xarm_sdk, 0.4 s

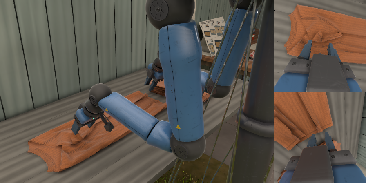R 536 -251 85, 43 0 -90, 89 -17 42, 33. L 441 256 101, 58 0 -82, 0 -100 0, 56. Base. Camera -298 724 652, 62 -66 -42, -72 -69 0
right.set_servo_cartesian([536.5, -250.5, 85.0, 155.1, -4.2, 81.3])
right.set_gripper_position(294)
left.set_servo_cartesian([440.8, 256.1, 100.6, 179.9, -35.3, -0.1])
left.set_gripper_position(506)
base.move(0.0, 0.0, 0.0)

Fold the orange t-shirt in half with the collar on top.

right.set_servo_cartesian([535.5, -250.8, 85.7, 155.5, -4.1, 81.3])
left.set_servo_cartesian([440.4, 256.0, 101.0, 179.9, -35.0, -0.1])
base.move(-0.2, -0.1, 0.0)
